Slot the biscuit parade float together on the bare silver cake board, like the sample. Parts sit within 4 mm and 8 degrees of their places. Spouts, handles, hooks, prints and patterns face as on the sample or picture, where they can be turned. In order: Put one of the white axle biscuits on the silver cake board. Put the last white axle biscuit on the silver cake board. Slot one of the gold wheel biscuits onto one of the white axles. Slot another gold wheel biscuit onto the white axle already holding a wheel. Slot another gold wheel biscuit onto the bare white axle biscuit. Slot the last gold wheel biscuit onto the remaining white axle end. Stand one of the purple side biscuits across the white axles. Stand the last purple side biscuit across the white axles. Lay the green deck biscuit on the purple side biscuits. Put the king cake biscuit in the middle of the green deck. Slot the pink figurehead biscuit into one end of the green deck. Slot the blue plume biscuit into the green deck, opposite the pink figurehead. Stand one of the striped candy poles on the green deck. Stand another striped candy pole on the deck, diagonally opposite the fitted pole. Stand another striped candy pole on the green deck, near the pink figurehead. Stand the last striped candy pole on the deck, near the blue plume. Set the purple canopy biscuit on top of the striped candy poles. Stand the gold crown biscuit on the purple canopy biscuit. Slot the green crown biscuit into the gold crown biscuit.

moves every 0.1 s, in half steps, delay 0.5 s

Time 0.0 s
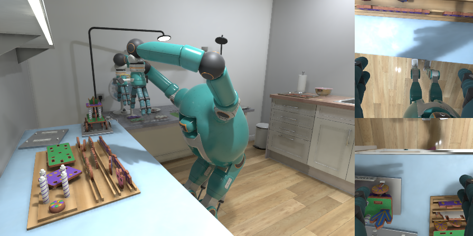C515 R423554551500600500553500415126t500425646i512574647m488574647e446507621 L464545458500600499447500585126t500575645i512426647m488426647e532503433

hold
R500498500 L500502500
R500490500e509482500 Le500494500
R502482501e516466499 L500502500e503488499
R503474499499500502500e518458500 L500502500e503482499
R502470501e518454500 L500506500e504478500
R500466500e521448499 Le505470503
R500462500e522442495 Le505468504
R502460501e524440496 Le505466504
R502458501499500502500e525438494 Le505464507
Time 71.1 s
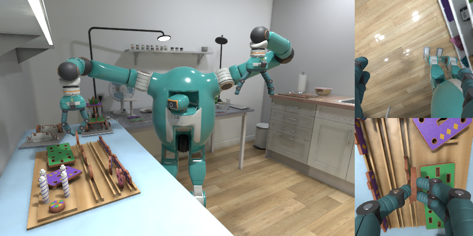C515 R400567450501600500412501453003t500489645i512511646m488509647e382504522 L588531479500600500400500503126t500575645i512426647m488426647e641490529

R427506574500506500500
R428506575500506500500
R427508577500508500500
R427508574500506500500
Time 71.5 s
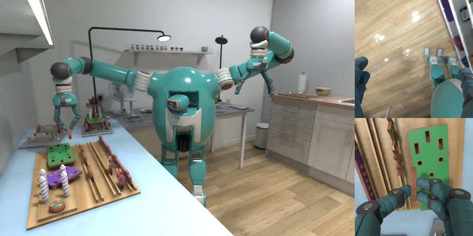C515 R383567467501600499410501457003t500489645i512511646m488509647e376503541 L588530479500600500400500503126t500575645i512426647m488426647e641490529

R427508574501506501500e507500552
R427506574501506501500e506504546
R430506574500506500500
R431508573500506500500
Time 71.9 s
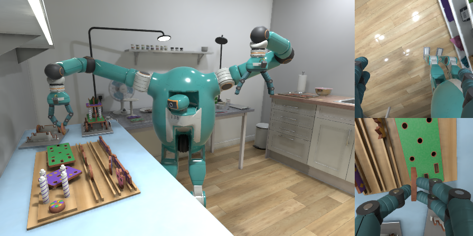C515 R368568483502600500408501461003t500489645i512511646m488509647e376502557 L588530479500600500400500503126t500575645i512426647m488426647e641490529

R434510570500506500500
R443520559500506500500
R457528544
R476534524
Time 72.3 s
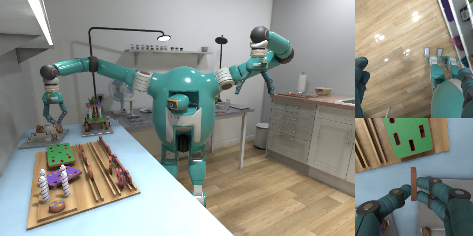C515 R351570500501600500406501466003t500489645i512511646m488509647e377502569 L588530479500600500400500503126t500575645i512426647m488426647e641489529

R493534507
R500520500
hold
hold
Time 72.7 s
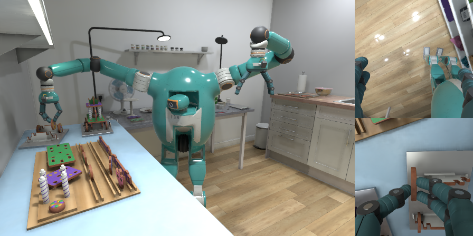C515 R337573515502600499405502470003t500489645i512511646m488509647e379501575 L588530479500600500400500503126t500575645i512426647m488426647e641489529

R500504500500498503500
R500508500499496504500
R500510500
R500508500
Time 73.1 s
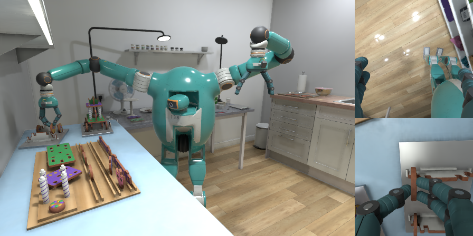C515 R334579518502600499404501470003t500489645i512511646m488509647e379502574 L588530479500600500400500503126t500575645i512426647m488426647e641489529

R500510500
R500512500
R500516500
R500518500
